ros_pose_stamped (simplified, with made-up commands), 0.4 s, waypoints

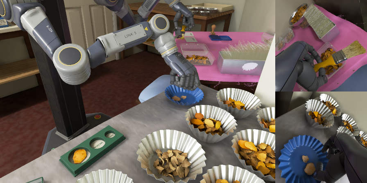R 577 38 53, 0 0 -100, 99 -11 0, 15, tips 17 26 106, 17 67 107, 6 43 74, -10 40 66, -21 39 60. L 416 400 165, 0 0 -100, -95 -30 0, 4, tips 17 -33 106, 18 -59 108, 6 -45 62, -10 -43 56, -22 -42 51. Base. Camera 787 -550 405, -49 71 -51, 83 56 -2
right_pose: {position: {x: 0.5772, y: 0.0379, z: 0.0530}, orientation: {x: -0.744, y: -0.668, z: 0.000, w: 0.001}}
right_gripper: {position: 0.0145}
right_thumb: {thumb_x: 0.0169, thumb_y: 0.0258, thumb_z: 0.1062}
right_index: {index_x: 0.0174, index_y: 0.0674, index_z: 0.1073}
right_middle: {middle_x: 0.0064, middle_y: 0.0433, middle_z: 0.0743}
right_ring: {ring_x: -0.0095, ring_y: 0.0401, ring_z: 0.0662}
right_little: {little_x: -0.0208, little_y: 0.0388, little_z: 0.0595}
left_pose: {position: {x: 0.4157, y: 0.3997, z: 0.1651}, orientation: {x: 0.807, y: -0.591, z: -0.001, w: 0.000}}
left_gripper: {position: 0.0037}
left_thumb: {thumb_x: 0.0172, thumb_y: -0.0332, thumb_z: 0.1064}
left_index: {index_x: 0.0182, index_y: -0.0585, index_z: 0.1079}
left_middle: {middle_x: 0.0063, middle_y: -0.0454, middle_z: 0.0624}
left_ring: {ring_x: -0.0099, ring_y: -0.0430, ring_z: 0.0556}
left_little: {little_x: -0.0220, little_y: -0.0421, little_z: 0.0506}
base: {forward: 0.0000, left: 0.0000, turn_left: 0.000}

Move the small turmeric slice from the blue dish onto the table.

right_pose: {position: {x: 0.5766, y: 0.0514, z: 0.0268}, orientation: {x: -0.883, y: -0.470, z: 0.001, w: -0.001}}
right_thumb: {thumb_x: 0.0169, thumb_y: 0.0251, thumb_z: 0.1061}
right_index: {index_x: 0.0174, index_y: 0.0674, index_z: 0.1072}
right_middle: {middle_x: 0.0056, middle_y: 0.0434, middle_z: 0.0740}
right_ring: {ring_x: -0.0096, ring_y: 0.0401, ring_z: 0.0663}
right_little: {little_x: -0.0214, little_y: 0.0387, little_z: 0.0595}
left_pose: {position: {x: 0.4157, y: 0.3996, z: 0.1652}, orientation: {x: 0.807, y: -0.591, z: -0.001, w: 0.000}}
left_gripper: {position: 0.0000}
left_thumb: {thumb_x: 0.0184, thumb_y: -0.0402, thumb_z: 0.1038}
left_index: {index_x: 0.0193, index_y: -0.0512, index_z: 0.1042}
left_middle: {middle_x: 0.0064, middle_y: -0.0446, middle_z: 0.0631}
left_ring: {ring_x: -0.0101, ring_y: -0.0433, ring_z: 0.0555}
left_little: {little_x: -0.0213, little_y: -0.0412, little_z: 0.0512}
